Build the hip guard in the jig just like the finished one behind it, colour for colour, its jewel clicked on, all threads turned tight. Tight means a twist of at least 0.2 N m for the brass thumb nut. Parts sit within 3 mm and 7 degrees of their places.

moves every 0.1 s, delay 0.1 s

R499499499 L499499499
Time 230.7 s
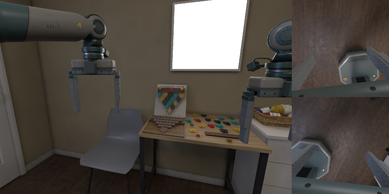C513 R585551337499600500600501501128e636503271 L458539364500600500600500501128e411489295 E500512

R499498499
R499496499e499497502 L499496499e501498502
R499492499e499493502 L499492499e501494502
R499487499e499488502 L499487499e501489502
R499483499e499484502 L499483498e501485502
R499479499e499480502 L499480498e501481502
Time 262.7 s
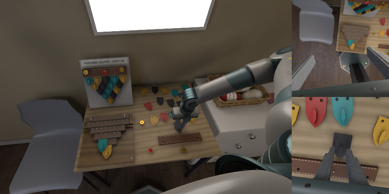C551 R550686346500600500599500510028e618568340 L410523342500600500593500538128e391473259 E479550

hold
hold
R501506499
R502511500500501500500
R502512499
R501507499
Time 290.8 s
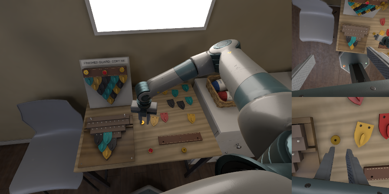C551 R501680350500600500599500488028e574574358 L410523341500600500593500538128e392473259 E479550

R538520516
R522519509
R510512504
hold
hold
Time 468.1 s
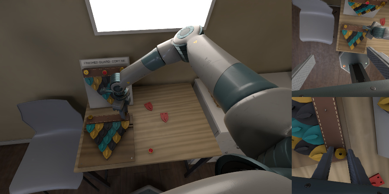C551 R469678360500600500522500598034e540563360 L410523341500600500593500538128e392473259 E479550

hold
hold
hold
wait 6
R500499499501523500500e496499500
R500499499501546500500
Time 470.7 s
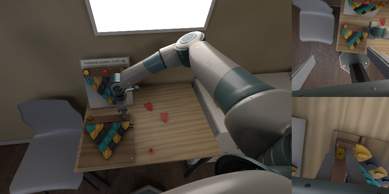C551 R469678360500600500510500400025e543569360 L410523341500600500593500538128e392473259 E479550

R500499499501571500500
R500499499501571500500
R501499499501571500500e503508499
R501499499501571500500
R501499499501571500500
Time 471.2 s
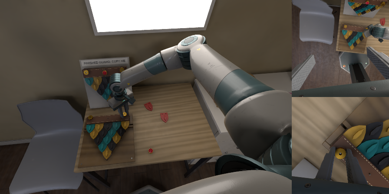C551 R469678360500600499420500440025e544571359 L410523341500600500593500538128e392473259 E479550

R500499499501571500500e501507499
R500499499501571500500
R500499499501571500500
R500499498500571500500
R500499498500572500500e501509498
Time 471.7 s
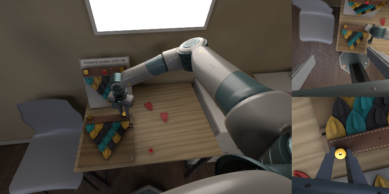C551 R469678360500600500411500546025e546575359 L410523341500600500593500538128e392473259 E479550

R500499499500568500510
R500499499500549500509
R501499499
hold
R501499499500499500500
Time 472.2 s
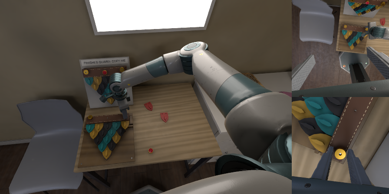C551 R468678360500600500463500593034e547577359 L410523341500600500593500538128e392473259 E479550

R501499499500478500500
R501499499500456500500
R500499499500439500500
R500499499500432500500e494492501
R500499499500430500500
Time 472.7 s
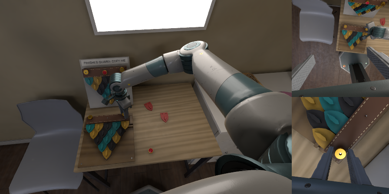C551 R469678360500600500432500573034e546576359 L410523341500600500593500538128e392473259 E479550

R500498500500429500500
R501499499500429500500e494492501
R501499499500429500500
R501499499500429500500
R500499499500429500500
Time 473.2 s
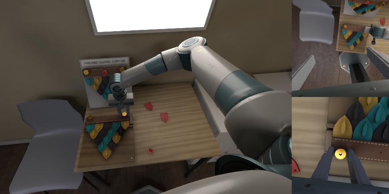C551 R469678360500600500402500481034e544572359 L410523341500600500593500538128e392473259 E479550

R500499499500429500500e494492501
R501499499499429500500
R501499499499429500500
R501499500499429500500
R500499499500429500500
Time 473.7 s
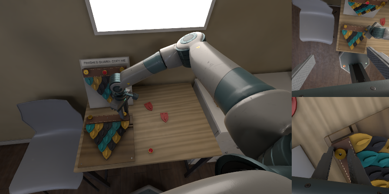C551 R469678360500600500465500406034e543569360 L410523341500600500593500538128e392473259 E479550

R500499499500429500500e494494500
R501499499500429500500
R501499499500429500500
R500498499500429500500
R500499499500429500500
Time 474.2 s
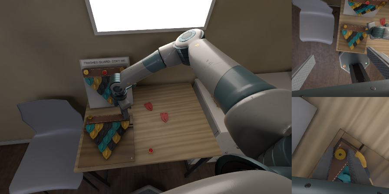C551 R469678360500600500562500421034e542566360 L410523341500600500593500538128e392473259 E479550

R501499499500429499500e494495500
R501499499500429499500
R501499499500429499500
R501499499499429500500
R501499499499429500500
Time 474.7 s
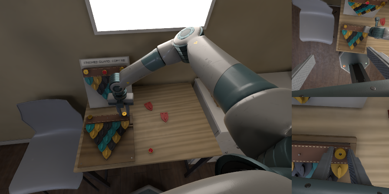C551 R469677360500600500599500512034e540564360 L410522341500600500593500538128e392472259 E479550

R501499500500429500500e495498499
R501499500500429500500
R500499499500433500500
R500499499500452500500
R500499499500474500500
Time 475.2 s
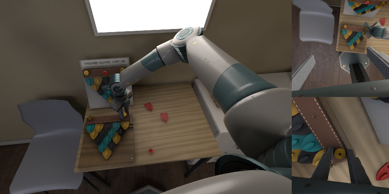C551 R469679360500600500542500591034e539564360 L410524341500600500593500538128e392473259 E479550

hold
R501499499500498500466
hold
hold
hold
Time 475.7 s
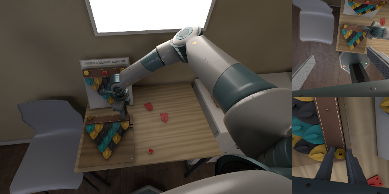C551 R469679360500600500521500598026e539564360 L410524341500600500593500538128e392473259 E479550

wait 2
R501499500501522500500
R501499500501544500500
R501499500501561500500
R501499500501567500500
R501499499501569500500e500505499
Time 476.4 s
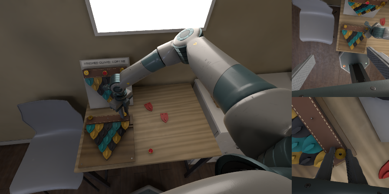C551 R469679360500600500564500577026e540565360 L410524341500600500593500538128e392473259 E479550

R501499499501569500500
R501499499501569500500
R500499499500569500500e500504500
R500499499500569500500
R501499499500569500500
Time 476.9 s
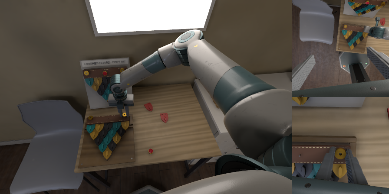C551 R469679360500600500599500489026e541567360 L410524341500600500593500538128e391473259 E479550

R501499499500569500500
R501499499500569500500
R501499499501570500500
R500499499501570500500
R500499499501569500500e501508498
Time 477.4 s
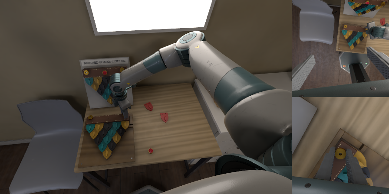C551 R469678360500600500544500410026e542568360 L410523341500600500593500538128e392473259 E479550

R500499499501569500500
R500499499501569500500
R501499499501569500500e502507499
R501499499501569501500
R501499499501569500500
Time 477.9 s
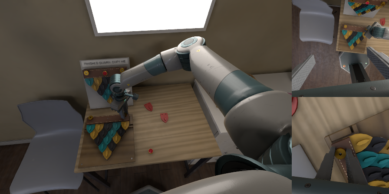C551 R469679360500600499449500414026e544572359 L410524341500600500593500538128e391473259 E479550

R500499499501569500500
R500499499501570500500e501508498
R500499499501570500500
R500499499500570500500
R500499499500570500500
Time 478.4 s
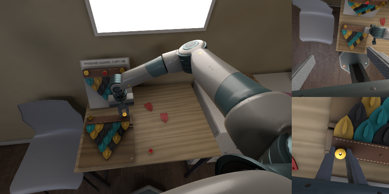C551 R469679360500600500400500495026e545575359 L410524341500600500593500538128e391473259 E479550

R500499499500567500500e502510498
R500499499501548500500
R501499499501526500500
R500499499500511500500
hold
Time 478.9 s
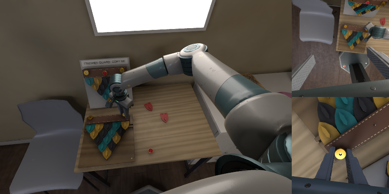C551 R469679360500600500421500561026e547578358 L410524341500600500593500538128e392473259 E479550

hold
hold
R501499499500515500500
R501499499500527500500
R501499499501527500500
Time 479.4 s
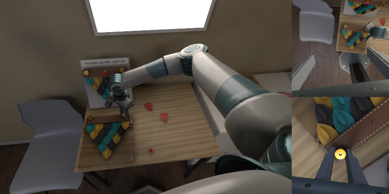C551 R468679360500600500427500568026e547578358 L410524341500600500593500538128e392473259 E479550

hold
hold
hold
hold
hold
R500499499500501500513
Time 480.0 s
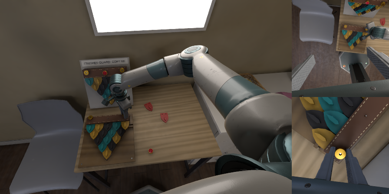C551 R469679360500600500440500580025e547580358 L410524341500600500593500538128e392473259 E479550

hold
hold
hold
R501494499
R503484497
R508480491500497500500
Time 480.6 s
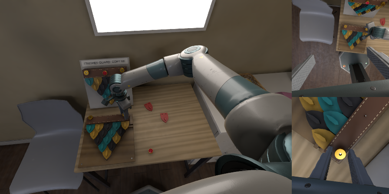C551 R468679360500600500441500581038e547580358 L410524341500600500593500538128e392473259 E479550

R515483481500491500500
R521491473500483500500
R524497470499475500500e517493502
R525501468499470500503
R528504465499468500500
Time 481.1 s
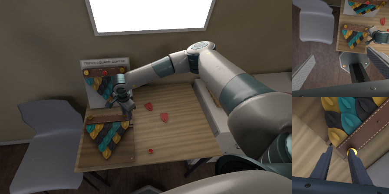C551 R474673353500600501429499570038e554576359 L410524341500600500593500538128e392473259 E479550

R530506461500467500500
R533506458500467500500
R533507457500466499500e515500499
R534507457499467499500e514499499
R533507458499467499500e512499499
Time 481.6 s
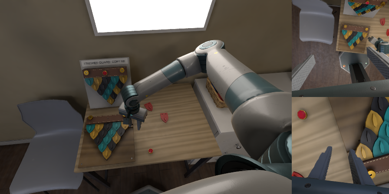C551 R487676337500600501405499530041e562575359 L410524341500600500593500538128e392473259 E479550

R532507459499467500500e512500499
R529507462499466500503
R525506468500466500500
R522508471500470500500
R522512471500476499500e502508498
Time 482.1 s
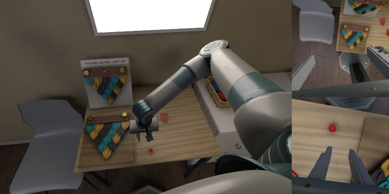C551 R499679322500600500402500482041e566575359 L410524341500600500593500538128e391473259 E479550

R521517472499483499500e502512497
R517521478e501515496
R511519486500496500500
hold
hold
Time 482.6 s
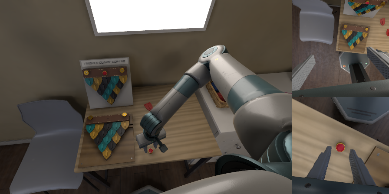C551 R507686312500600500409500459044e567581357 L410524341500600500593500538128e391473259 E479550

hold
hold
R500507499
R499513499
R499515499
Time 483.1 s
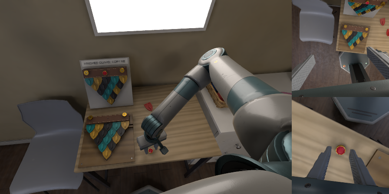C551 R507688312500600500409500459044e567582357 L410524341500600500593500538128e391473259 E479550

R500512499
R500507499
hold
R500501499
hold
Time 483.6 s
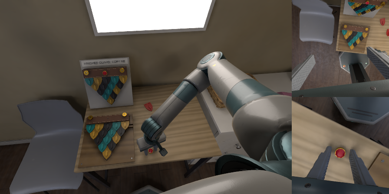C551 R507693312500600500409500459044e567586356 L410524341500600500593500538128e391473259 E479550

R500500499500500500460
R500499499500500500460
R500499499500500500473
hold
R500498499
R500489500e500491503
R497478502e498484505
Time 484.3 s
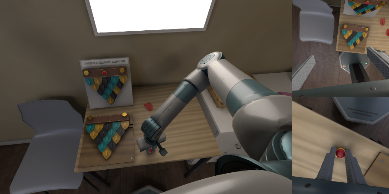C551 R507693312500600500409500459023e567586356 L410524341500600500593500538128e391473259 E479550

R486468509e490473509
R474464517e481467511
R461469526500499500500
R453477532500498500500
R448484535500497500500
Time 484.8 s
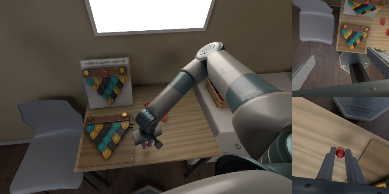C551 R500682317500600500409500459023e562576359 L410524341500600500593500538128e391473259 E479550

R447488536500497500500e461483503
R446489536e461484502
R446490536500498501500
R446490536501498501500
R447491536501498501500
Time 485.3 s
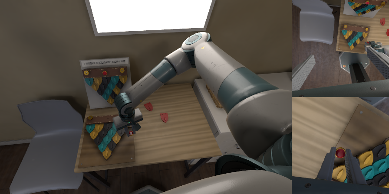C551 R478677331501600500410500456023e547569360 L410524341500600500593500538128e392473259 E479550

R447491536501498501500
R447492536501498500500
R447493536501497500500
R450496534e456505488
R460503527500498501500e466507489
